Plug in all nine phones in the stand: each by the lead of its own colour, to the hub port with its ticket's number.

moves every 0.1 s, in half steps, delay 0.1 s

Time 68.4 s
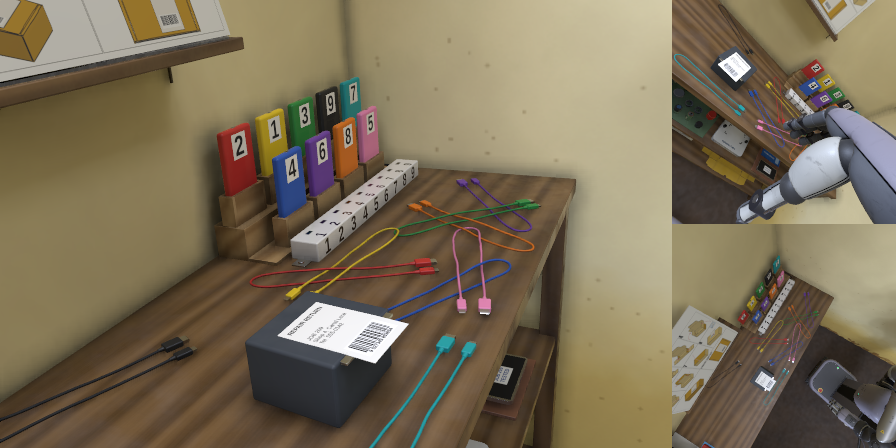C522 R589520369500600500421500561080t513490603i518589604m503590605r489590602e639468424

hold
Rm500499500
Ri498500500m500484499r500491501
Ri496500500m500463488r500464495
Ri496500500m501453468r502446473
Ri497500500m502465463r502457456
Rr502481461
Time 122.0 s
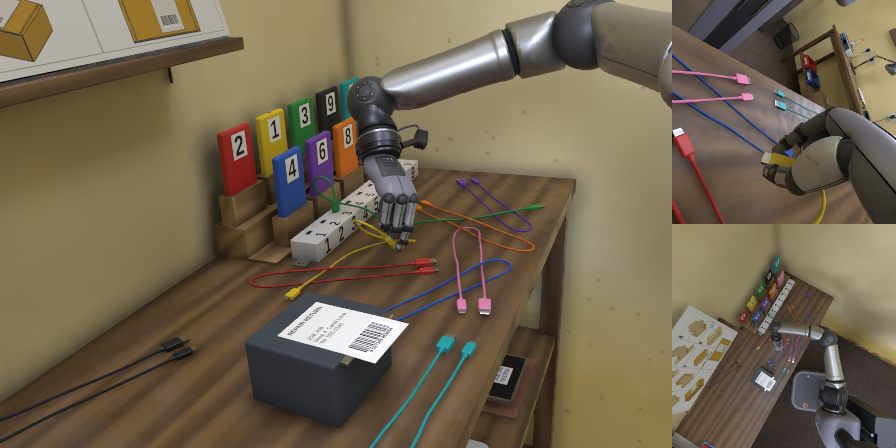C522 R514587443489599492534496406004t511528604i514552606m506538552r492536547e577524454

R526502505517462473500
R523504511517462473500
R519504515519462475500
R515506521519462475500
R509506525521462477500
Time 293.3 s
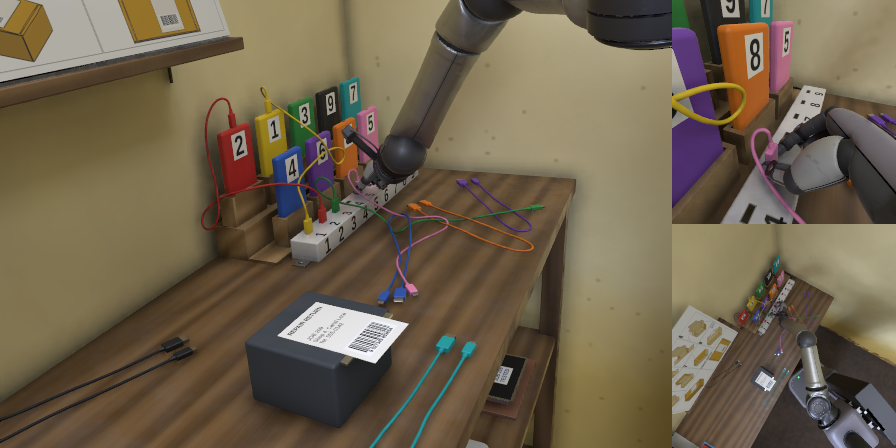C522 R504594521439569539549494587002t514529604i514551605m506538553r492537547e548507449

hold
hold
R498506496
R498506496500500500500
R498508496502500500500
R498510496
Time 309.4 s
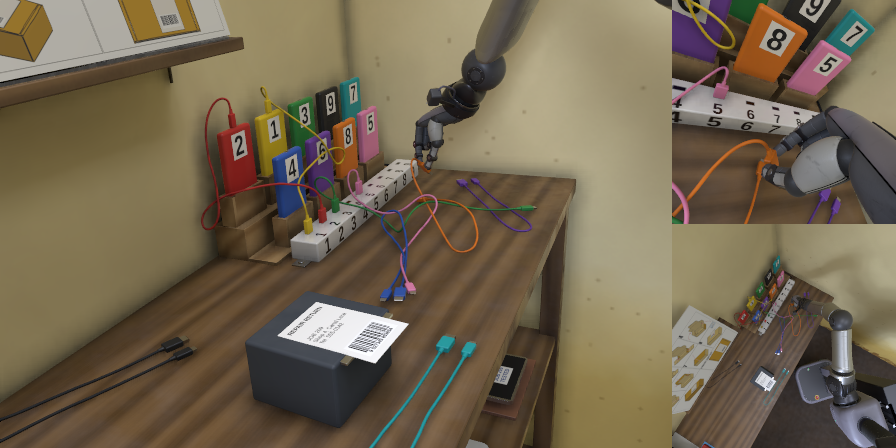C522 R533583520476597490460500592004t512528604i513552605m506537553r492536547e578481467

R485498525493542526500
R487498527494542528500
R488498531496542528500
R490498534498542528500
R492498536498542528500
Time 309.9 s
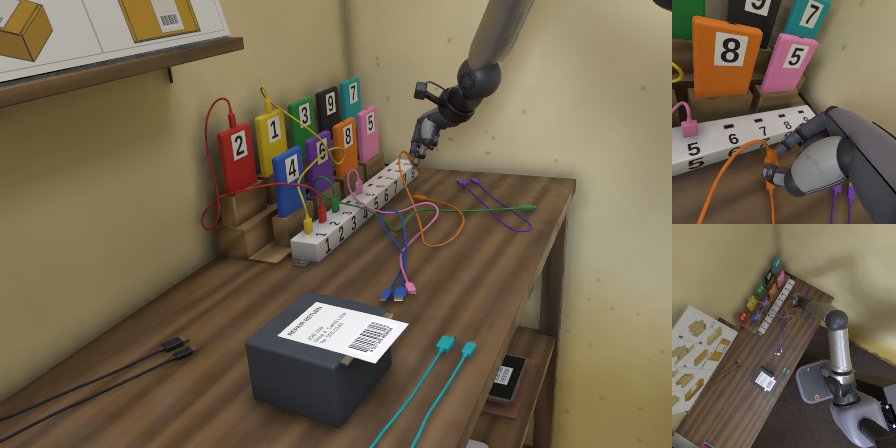C522 R529583526456590495489500599004t512528604i513552605m506537553r492536547e575483468

R494498538500542528500e472522500
R496500540502542528500e472526500
R500500540505544526500e474526501
R502502542507544526500e480532503
R504502542509542527500
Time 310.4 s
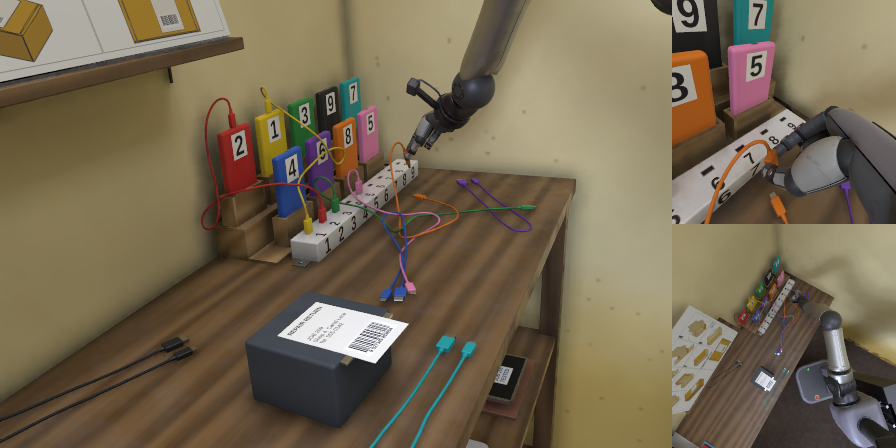C522 R528583534441580509516500599004t512528604i513552605m506537553r492536547e570488468

R506504544511542527500
R506506544511540525500
R491514550509532519500
R473522557505522512500
R459528554t502508498
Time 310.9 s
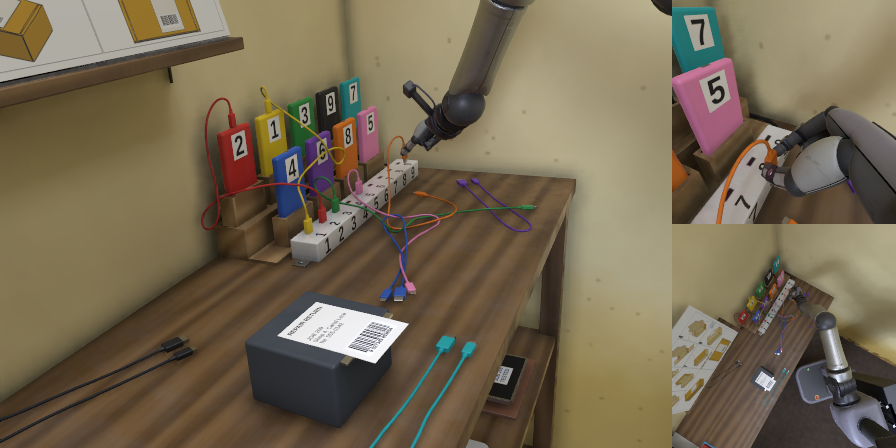C522 R528584545434567533545500589004t512528604i513552605m506537553r492536547e567496469

R455528546t502509497i501491497
R469518526t502511497i502489497m500500499
R483508511502500500500t502513496i502487496
Rt502511497i502489497
Rt501507498i501493497
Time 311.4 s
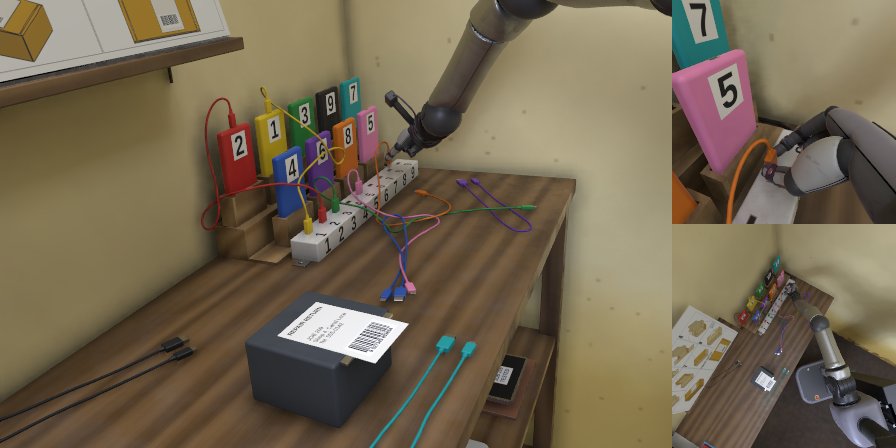C522 R521589553434566536548500588004t512528604i513552605m506537553r492536547e564509468

hold
Ri501493498
hold
hold
R502496496
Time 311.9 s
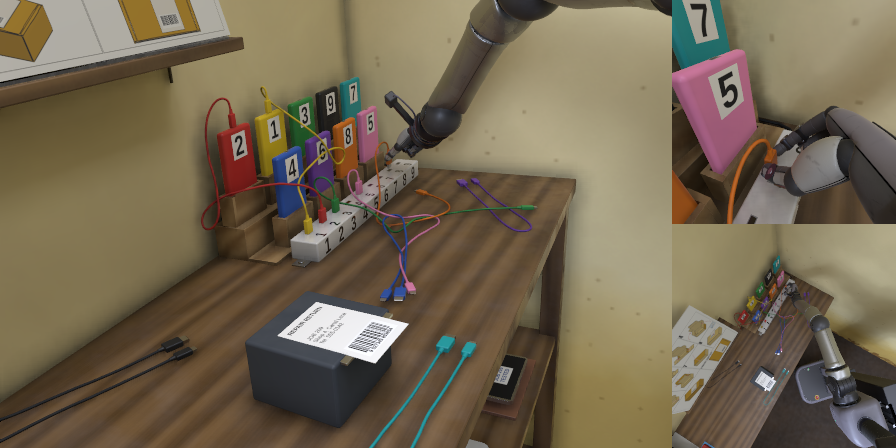C522 R521589553434566536548500588004t512528604i513552605m506537552r492536547e564510468

hold
hold
hold
hold
R498498498502506502500
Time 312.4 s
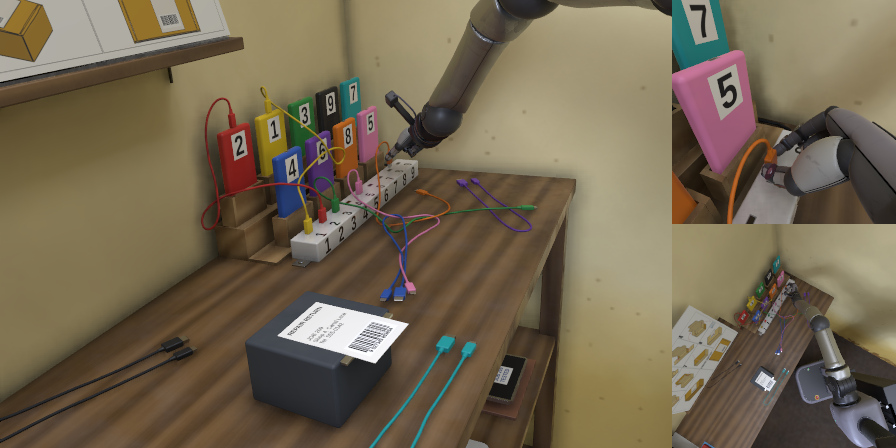C522 R521588553434566536548500588004t512528604i513552605m506537552r492536547e564509468

R496500496502512504500
R496504496
R498504496500508502500
R500504498
R500504498
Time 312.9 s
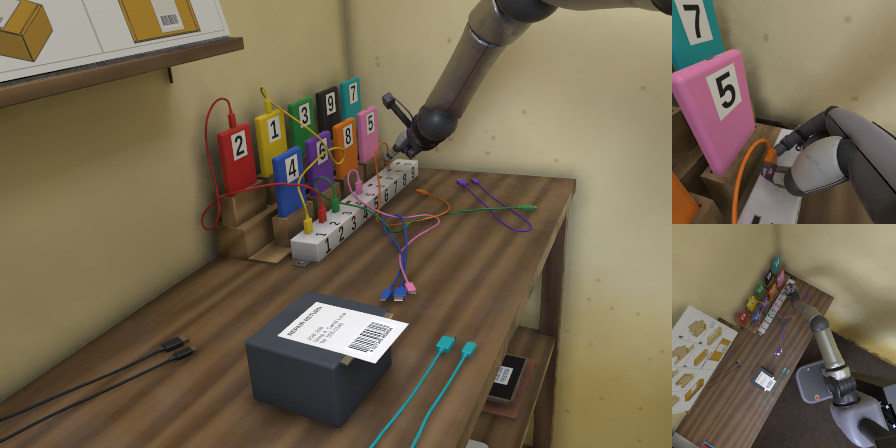C522 R521589553435564540552500585004t512528604i513552605m506537552r492536547e564510468

R500506498
R500506496
R502506496
R502506496
R500506498
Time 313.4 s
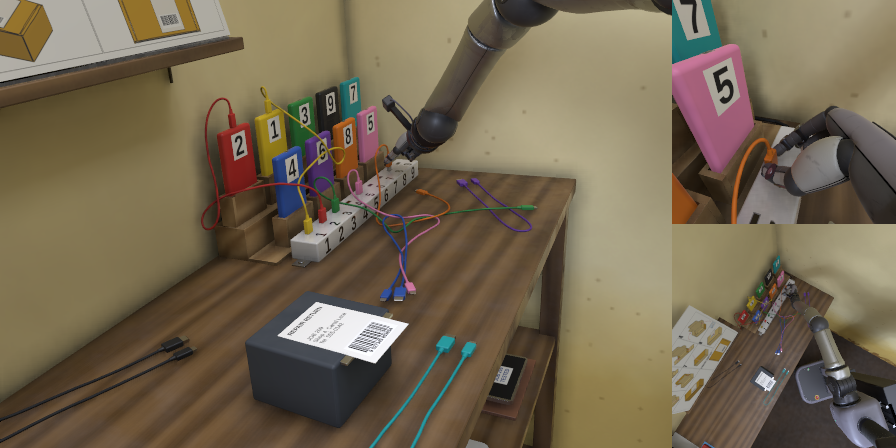C522 R521590553435564540553500585004t512528604i513552605m506537552r492536547e563512468

Rt501509498i501490497
Rt501510497i502488496
Rt501512496i502487495
Rt501514495i502485494
Rt501516494i502484494
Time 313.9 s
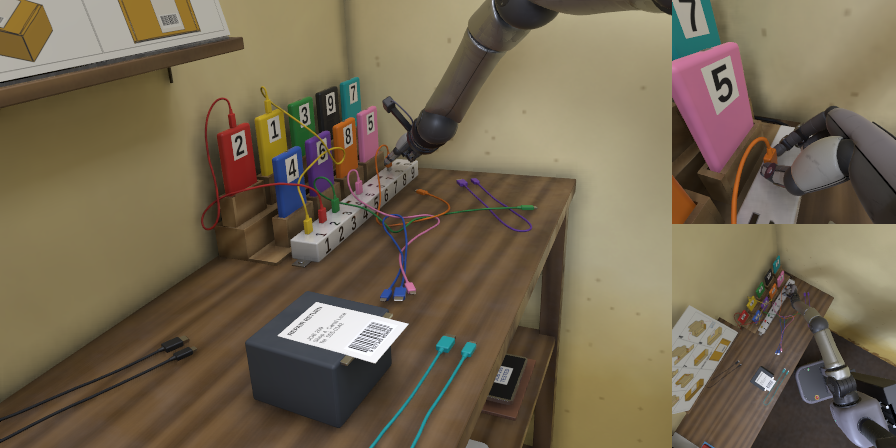C522 R521591553435564541553500585003t513528604i513551605m506537552r492536547e563512468

R500502496502500498500t502525489i504476489m500500501
Rt503530485i506472485
R498506496506498498500i506471484
R498508496506498498500m500501500
R498510494508498496500
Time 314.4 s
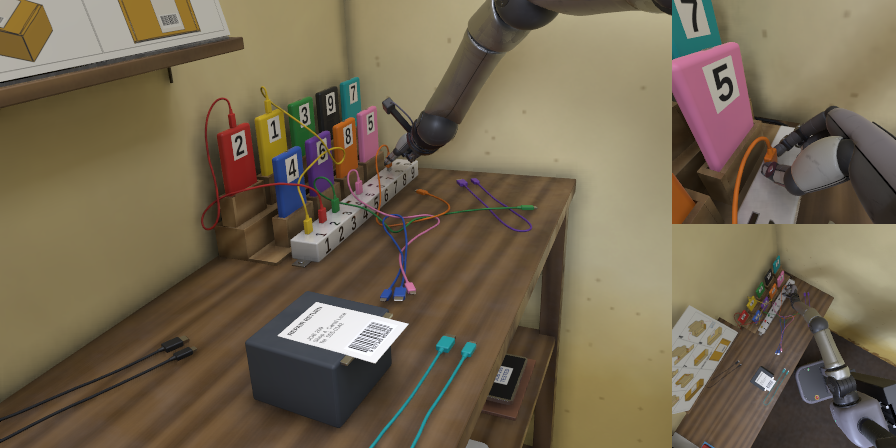C522 R521591553435564542553498585002t513529604i513551605m506537553r492536547e563513468

R498512494
R498514496
R498512498502500498500
hold
hold
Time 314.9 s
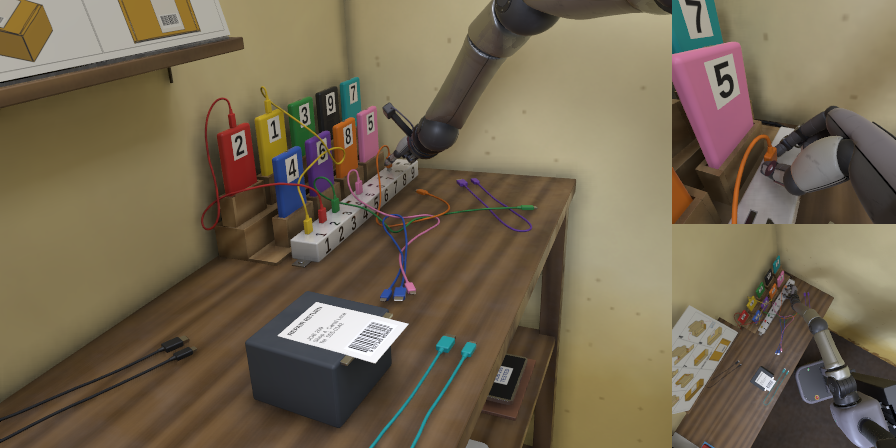C522 R521591553436563544552494585003t514529604i513551605m506538553r492536547e563514467

hold
R496512496
R496514496498498498500
R496516496
R496518498
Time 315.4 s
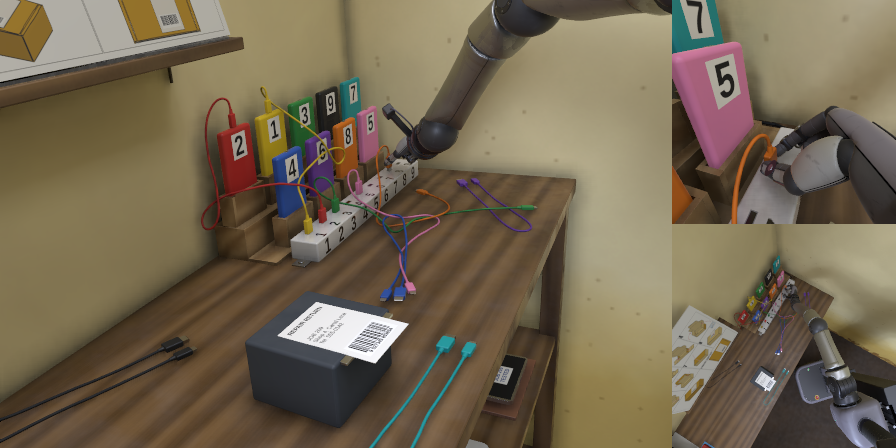C522 R521591553436563544552493585002t514529604i513551605m506538553r492536547e563515467

R498518498492498498500
R496518498486498497500
R496516498488500493500t499528485i506470483
R494514496494500492500
R494516494506500492500
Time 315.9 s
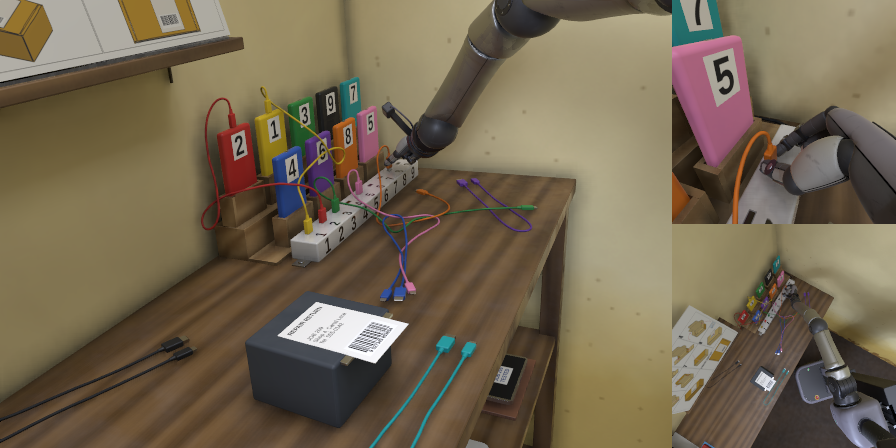C522 R521592553437566541551496586002t516530603i513551605m506538553r492536547e563515467

R495516490518500497500
R497518490518498505500
R498516492510498509500
R498516496496498506500
R498514498488500501500
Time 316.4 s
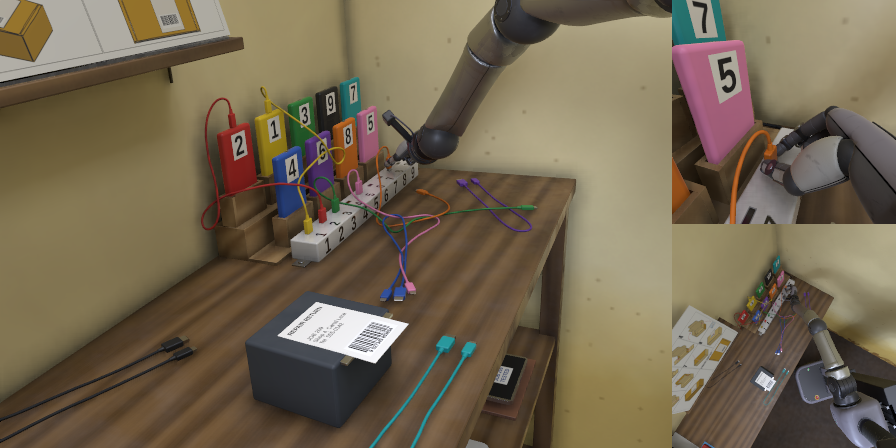C522 R521592553436561547551489585002t515530603i513551605m506538553r492536547e562517467

R496512498486500497500t498528486
hold
hold
hold
hold
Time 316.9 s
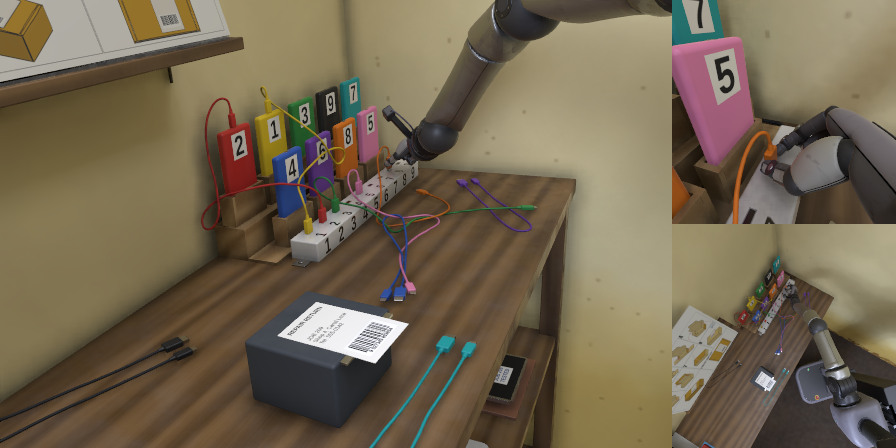C522 R521592553436563543551493586002t515530603i513551605m506538553r492536547e563516467

R496514496500500498500
hold
R496516494502500496500
R496516494504500496500
R494518494507498490500t497528486i506469483
R494518494507500486500
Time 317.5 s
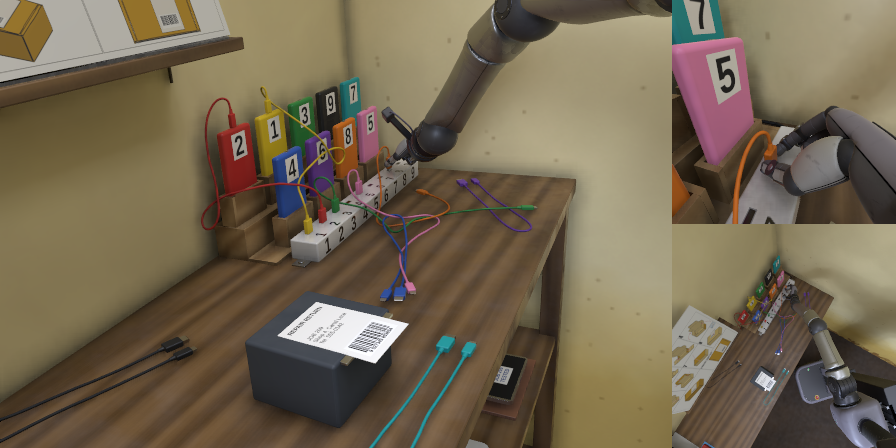C522 R521592553437563545552491585002t515530603i513551605m506538553r492536547e562517467

R494516494503500486500
R494516496496500492500
R498508500490500503500
R502510500485500515500
R504510500491500518500
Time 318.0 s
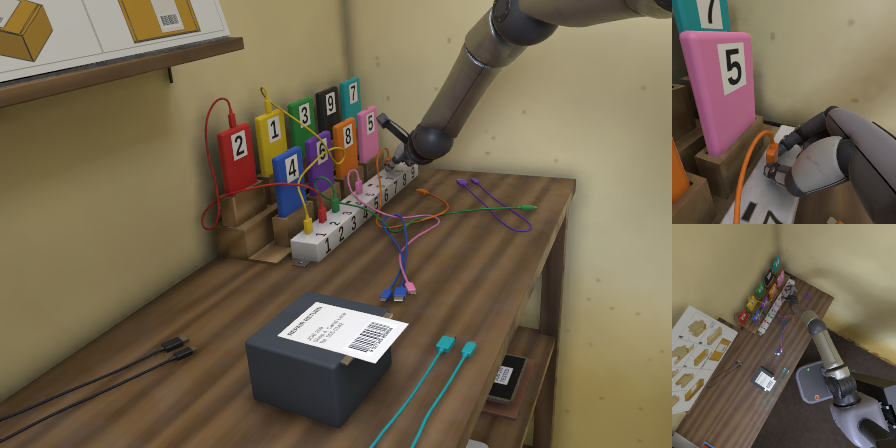C522 R520594552440566546551487585002t511530603i513551605m506538553r492536547e562518467

R502512498499498514500
R500510496506498502500
R496510494506498492500
R496510496505500490500t503529486
hold
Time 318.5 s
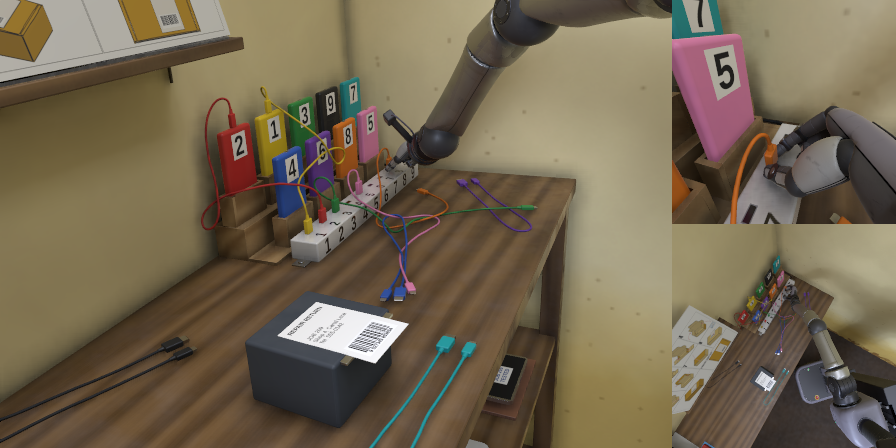C522 R521593552435562545551491585003t510529604i514550605m506538553r492536547e562518467

R498510496
hold
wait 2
R498510498494500500500
R498512498490500501500t504530485i506471483
R498514500488502503500
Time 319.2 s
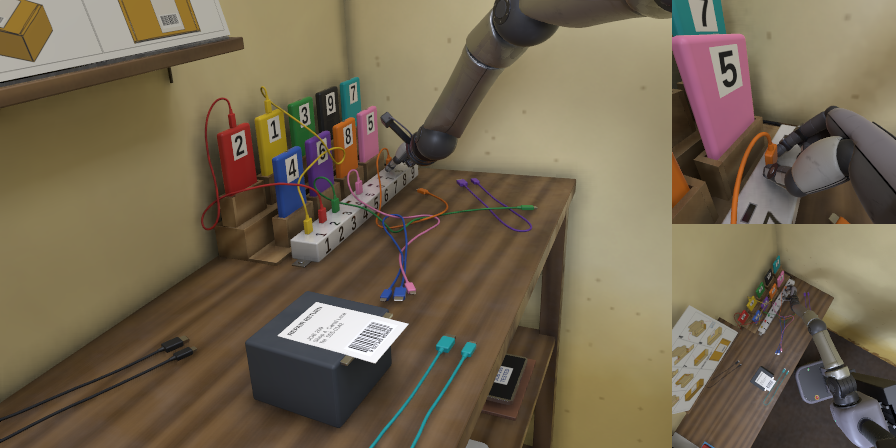C522 R521594552437563546551489585003t511529604i514550605m506538553r492536547e562518467

R498516500486502503500
R498516500484502501500
R496516500482500499500
R494514500486500495500
R494514498494500492500
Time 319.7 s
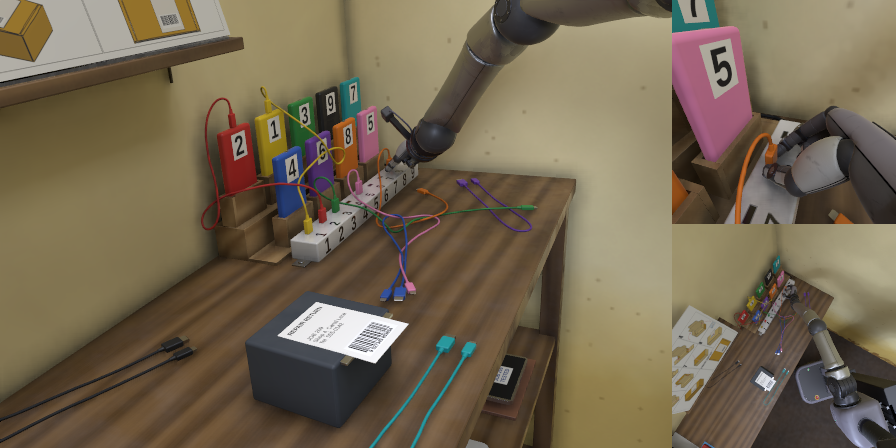C522 R521594553437565541553498585003t511528604i514550604m506538553r492536547e562517467

R494516496508500492500
R496516492518500497500
R496518492518498503500
R498518494512498509500
R498516498498500506500
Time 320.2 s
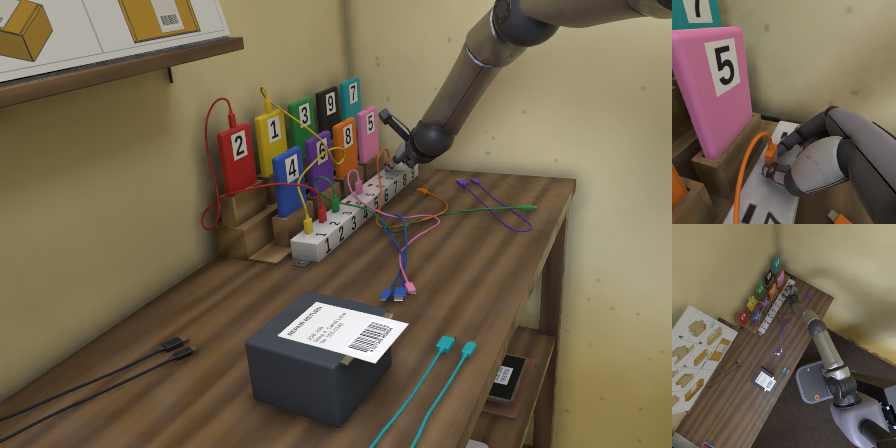C522 R521594553438565545553492584003t512529604i513550605m506538553r492536547e562518466

R496514500488500501500
hold
hold
hold
hold
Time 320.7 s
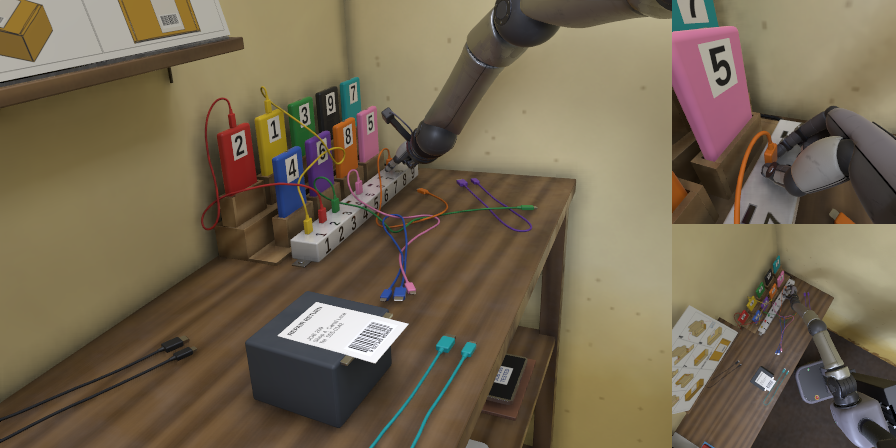C522 R521594553436564543553496585003t513528604i513550605m506538553r492536547e562518466

R494514498496500498500i506472484
hold
R494516498494500498500
R494516498
hold
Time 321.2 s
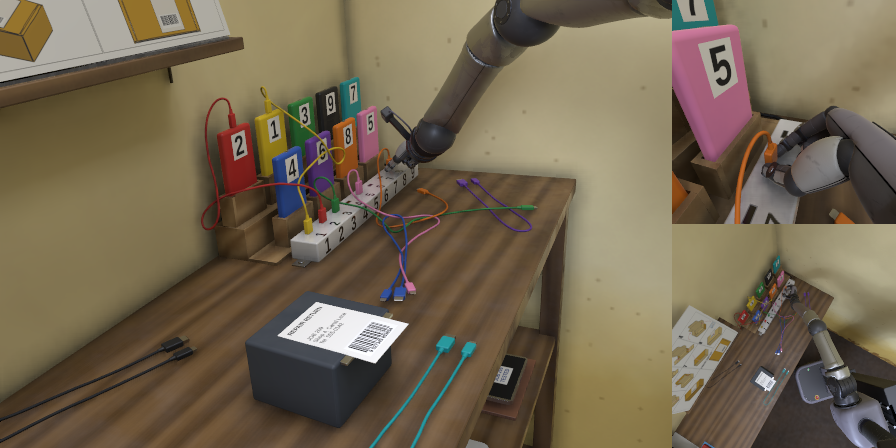C522 R521594553437565542553497585003t513528604i513550605m506538553r492536547e562518466

hold
hold
R498506496t502525489i505476488
R500498496t501518493i503483493
R500496496t500506498i501494498
R500496496498498500500t500499500i500501500
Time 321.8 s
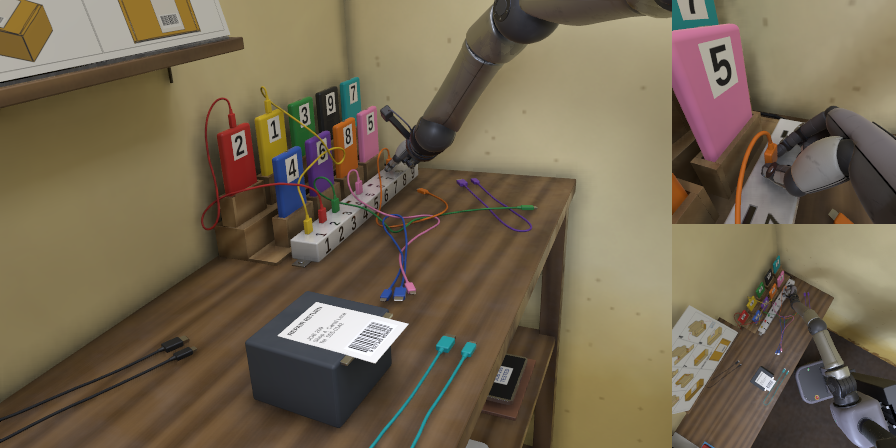C522 R521594553437566541553498585004t512528604i513551605m506538553r492536547e562517467

Rt500498500i500502500
Rt500497500i500502500
hold
hold
hold
hold
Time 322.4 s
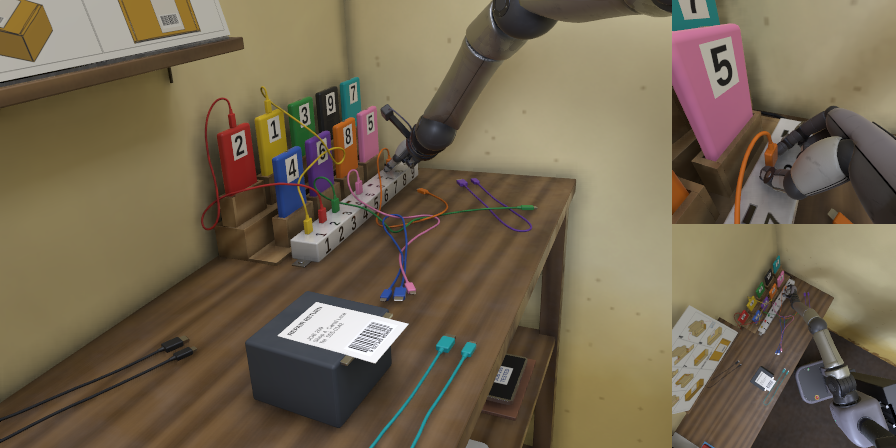C522 R521594553437566540552499585009t512524604i513554605m506538553r492536547e563515467

hold
R500494500496492496500
R500490502494484494500
R502486502494484494500
R502488500t501499500m500499503r500499502
R502490500i500501500m500499506r500499504
R500492498m500498504r500499504
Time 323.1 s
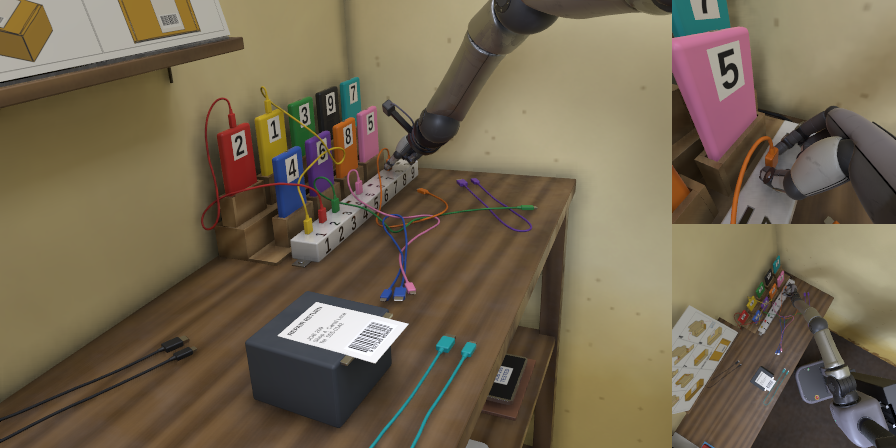C522 R521593553436569533546500589009t512524604i513554605m506538554r492536547e563514468

R500494498m499500502r500499505
Rm499500502r500499504
Rt500499501r500499504
Rt500503501i500498501m500500504
Ri500497500
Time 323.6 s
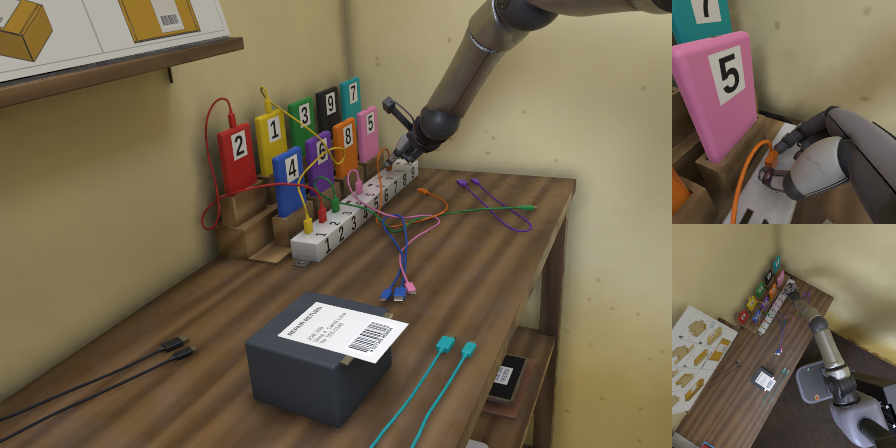C522 R521592553436569533546500589010t513523604i513555605m505537559r492534554e563513468

Rt500505500i500496500
Rt500502500i500494500m500500501
Rt500500499
Rt500505499i500497499
Rt500511497i501494497m500500498r500500498
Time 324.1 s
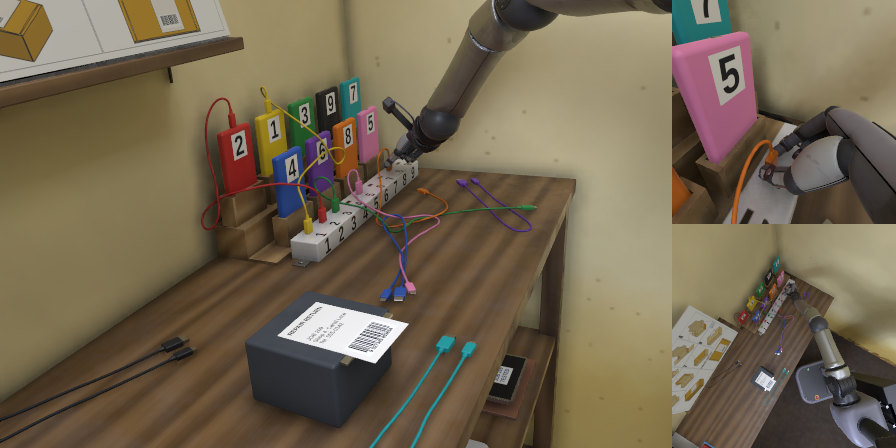C522 R521592553436569533546500589006t513525605i513551606m505537562r492534555e563513468

Rt501516495i502490495m500500497
Ri502489496r500500497
Ri502488496m500500497
Rt501513496r500500498
Rm500500497r500500498
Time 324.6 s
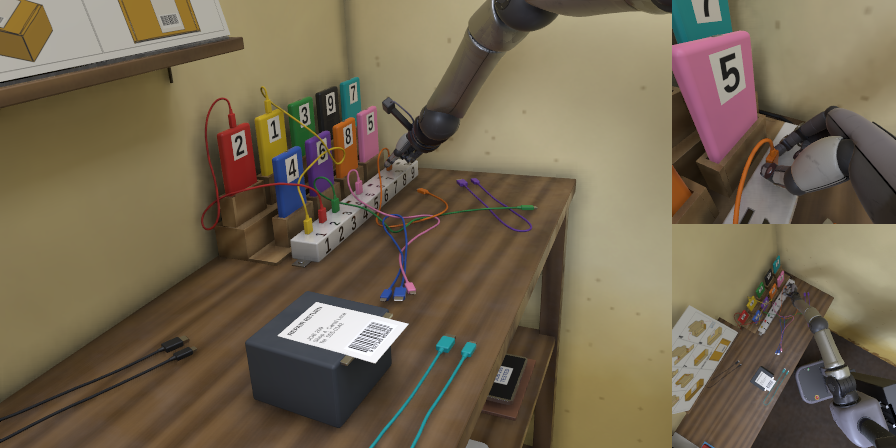C522 R521592553436569533546500589003t513528604i513551605m505537559r492534552e563513468

Rt501512496r500500498
hold
Rm500500498r500500498
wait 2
R500500498502500498500t502521492i504480491m500501498r500501499
R500502496504502498500t504530485i506471484
R500506496504502496500t504531484i507470483
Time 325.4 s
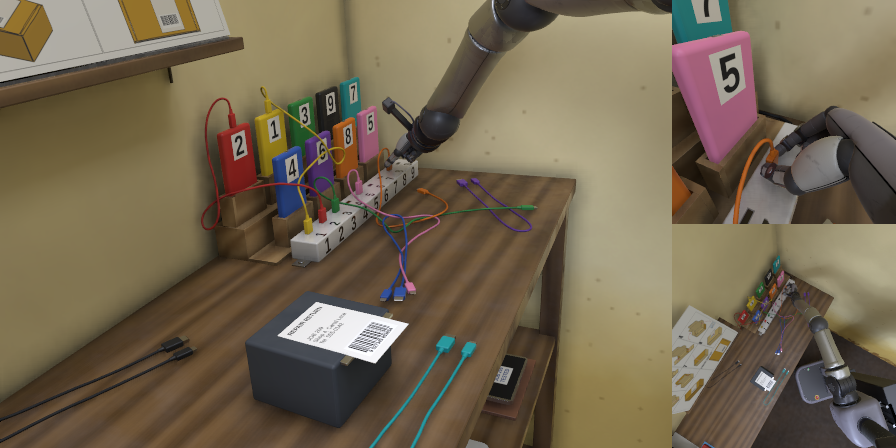C522 R521592553436569533546499589003t513528604i513551605m505537554r492534548e563513468

R498508496504502496500i506471484r500501499
R498508496504500496500
hold
R498508498
hold
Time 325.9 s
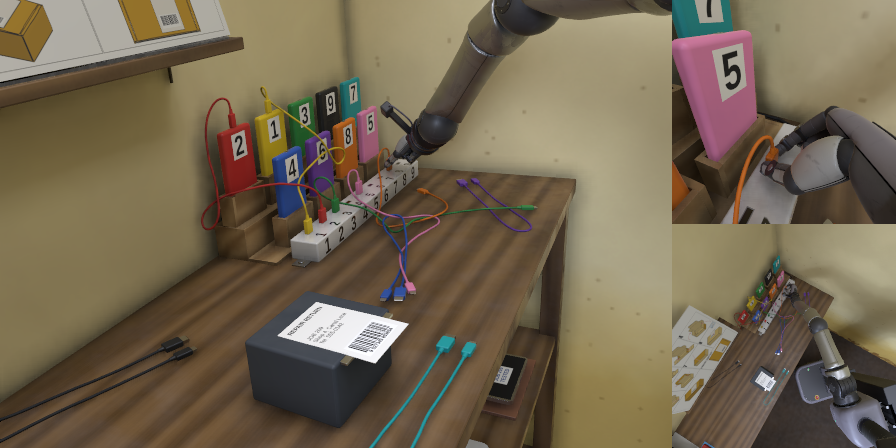C522 R521593553438569536546495589003t515529604i513551605m505538553r492536547e563514467

hold
hold
R498508496500500498500t501530485i506470483m500500499r500501499
R498508496502500498500
R498510494506498496500
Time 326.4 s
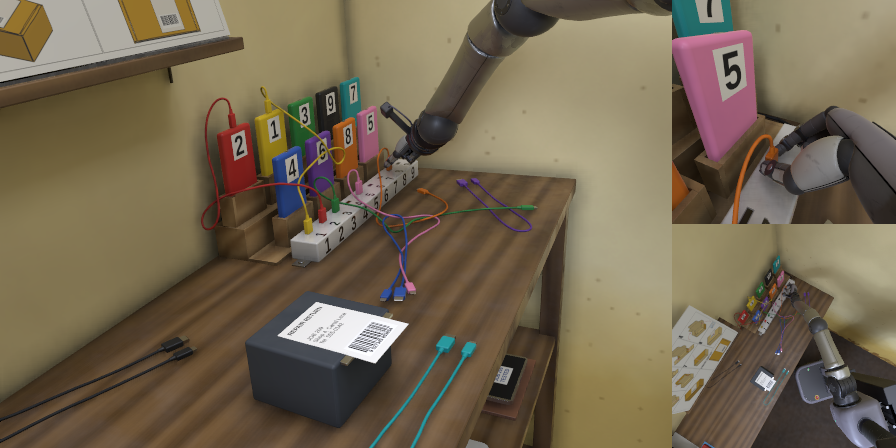C522 R521593553438569537546495588003t515529604i513551605m505538553r492536547e563515467

R498510494508498496500
hold
R498510496504500496500
hold
hold
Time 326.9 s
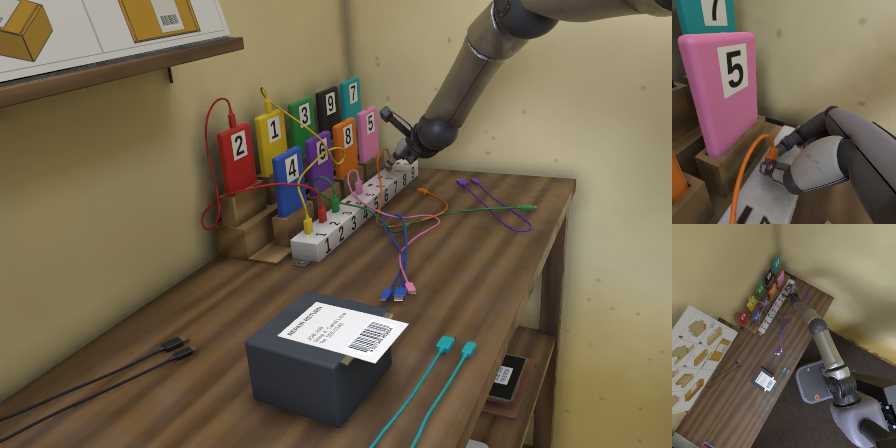C522 R521593553439569540546490588003t515529604i513551605m505538552r492537547e563516467

hold
Rt499530485
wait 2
R498510498498498500500
hold
R498512498496498498500
R496512498494498498500
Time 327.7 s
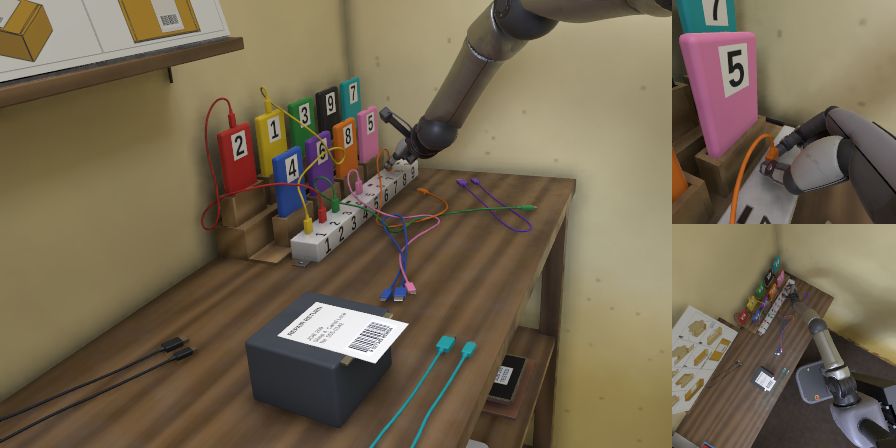C522 R521593553439569540546489588003t515529604i513551605m505538552r492537547e562516467

R498514498498498498500
R498516496504498500500
hold
R498514496500500500500
hold
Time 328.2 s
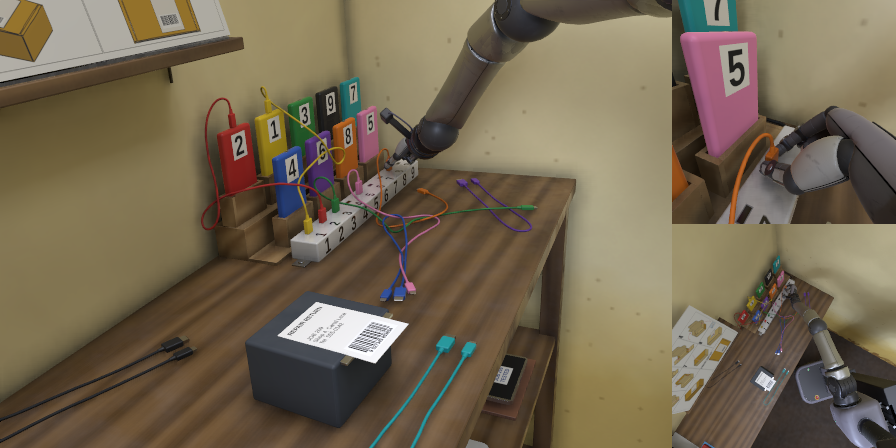C522 R521593553439568540545488589003t515529604i513551605m505538552r492537547e562517467

hold
R496514496496498498500
hold
hold
Rt498530485i506469482
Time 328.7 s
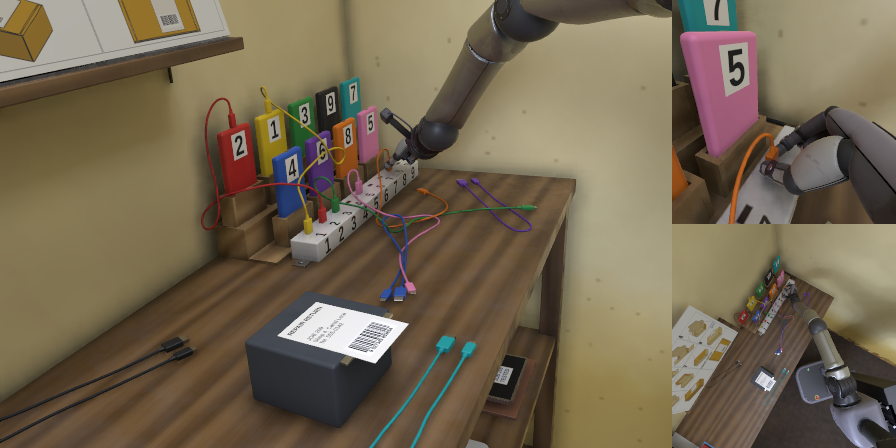C522 R521593553439569539545489589002t515529604i513551605m505538552r492537547e562517467

R498508496t498516494i503483493
R498500496t501500500i500499500
R500496496t500499500i499501500
R498496496498500500500t499498500i499502500
R504494494t499497500i500503500
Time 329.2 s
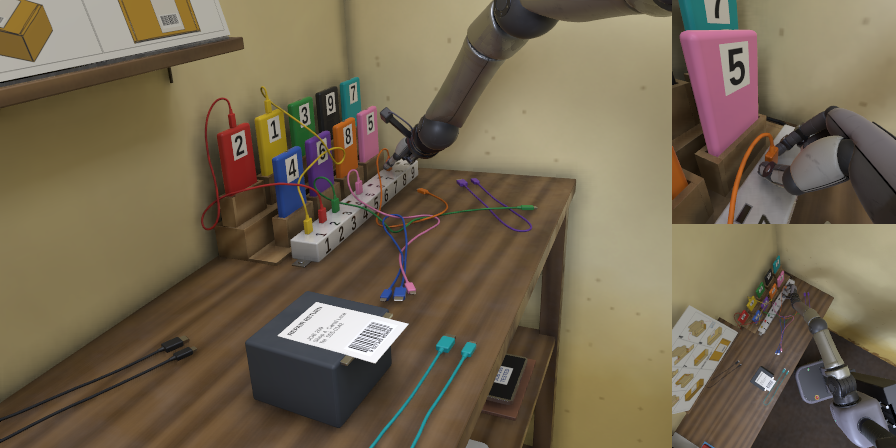C522 R521593553439569538544490589006t516527604i513553605m505538552r492537547e563515467

R515492489t499497500i500503500
R529484480t500497500i500503500
R540472468t500497500i500501500m500499502r500499502
R549458455t499498500m500499505r500499504
R557440445m500500506r500499504
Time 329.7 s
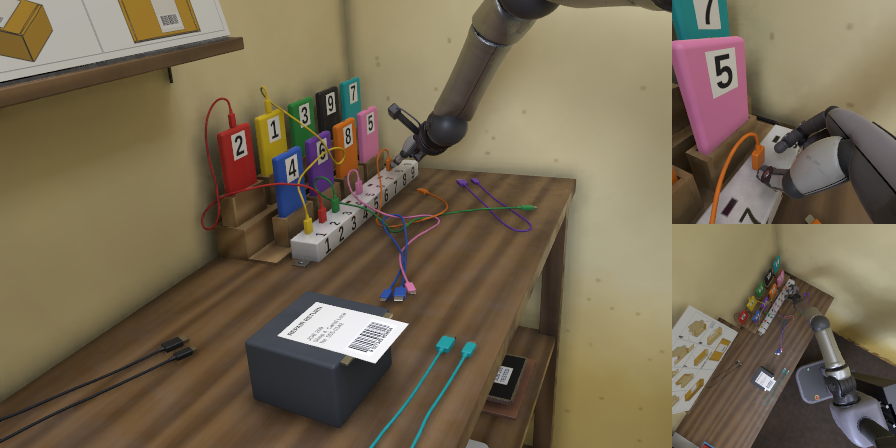C522 R525591550439569538544490589011t515523604i513556605m505537553r492536548e564509468

R561424445t498499500m500500505r500499505e534388498
R561410451i500501500r500499504e534390492
R552406461m500500502r500499504e533396484
R544410470m500500502e531408480
R531430480
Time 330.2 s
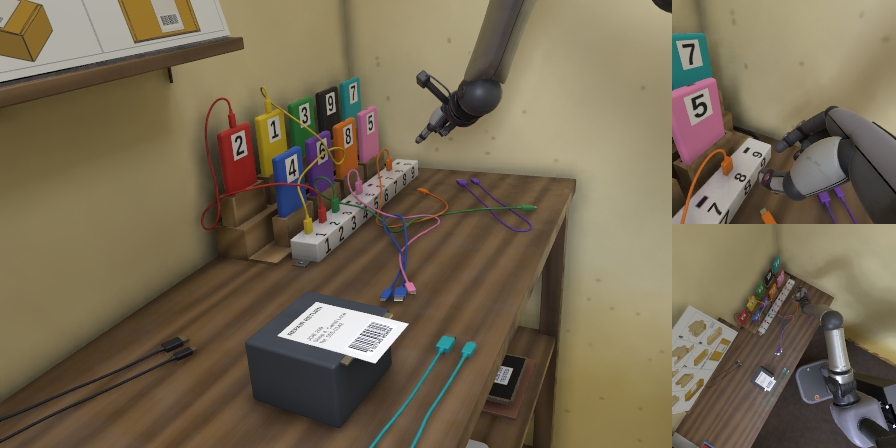C522 R537575540439569539545490589012t513522604i513557605m506537560r492534554e571487468

R519458489m500500502
R506482494
hold
hold
hold
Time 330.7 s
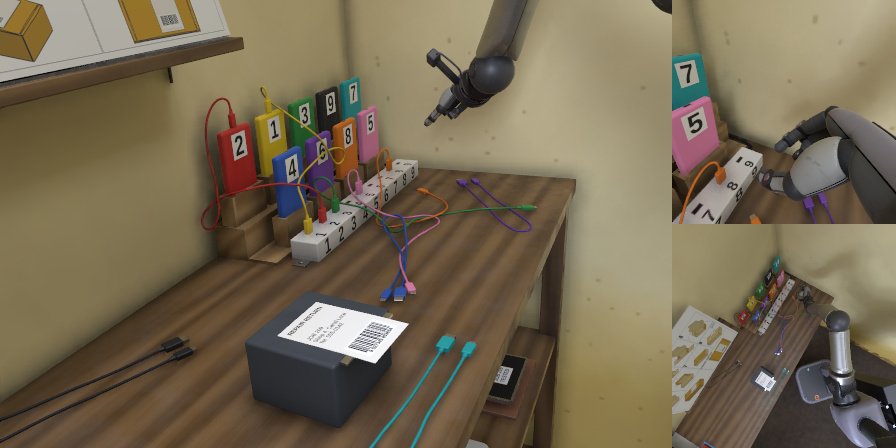C522 R540568539439569538544490589013t513522604i513557605m506537562r492534555e575478466

hold
Rt500496501i499504501
Rt500487502i499515502
Rt500476501i500524500
Rt500473498i500526497
Rt500480497
hold
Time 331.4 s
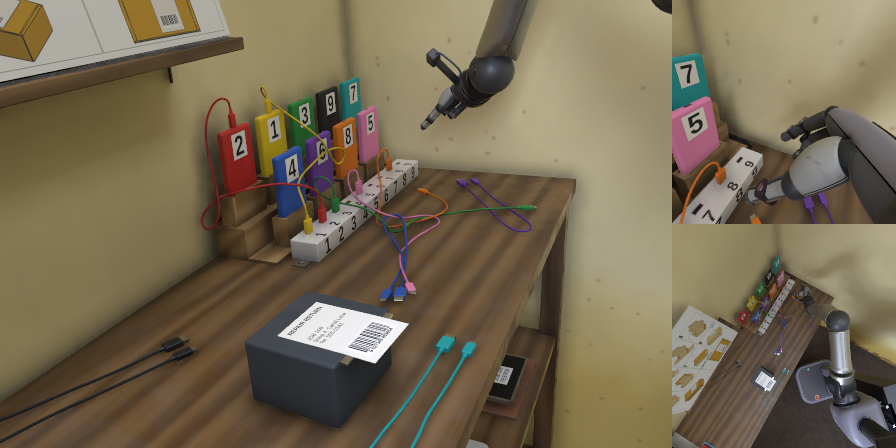C522 R540568539439569538544490589046t513500606i512581606m506537562r492534555e575478466

hold
hold
hold
R515472491t500503501i500493501
R527448483t500509500i500486495
R539428478t500511496i500485489
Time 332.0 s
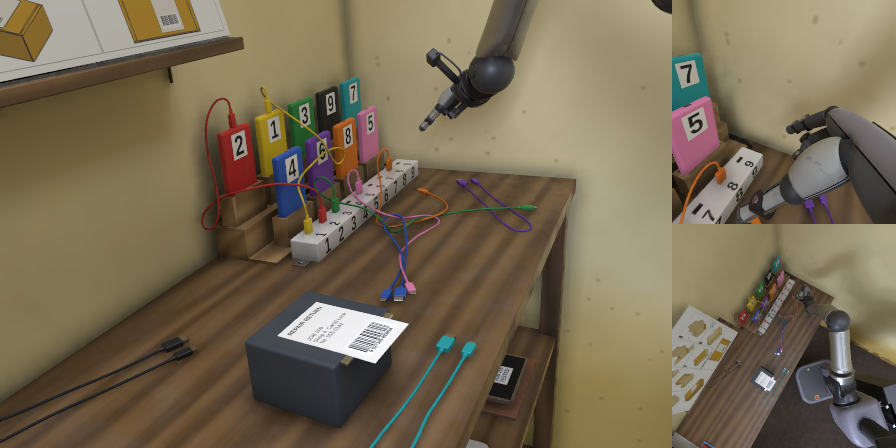C522 R540567538439569538544490589059t513490603i512587604m506537562r492534555e575478465

R539428476t500512491i501488487
R529448482t500511487i501491492
Rt500511490i501490497
Rt501511494i501490499
Rt501511498i501489500
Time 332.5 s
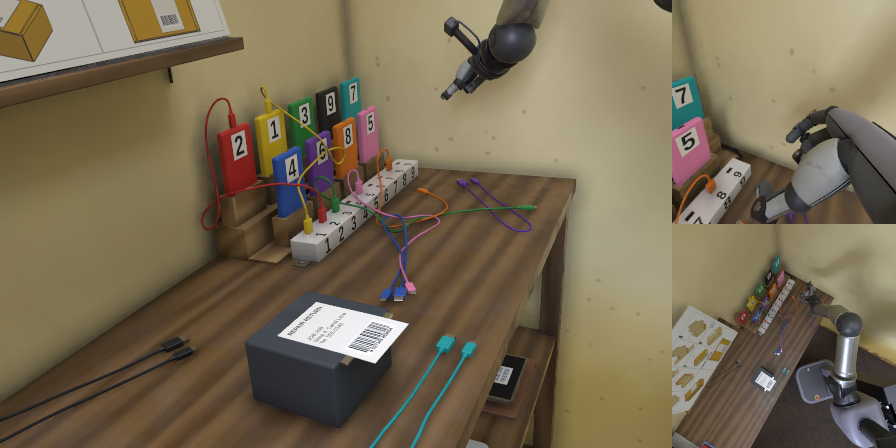C522 R547556535439569538544490589029t513509593i513565592m506537562r492534555e581467460

Rt502512499i501495500
Ri501496500
Rt500505500i500499500
Rt499498499i501493498
Rt500498500i500499500 B496498504
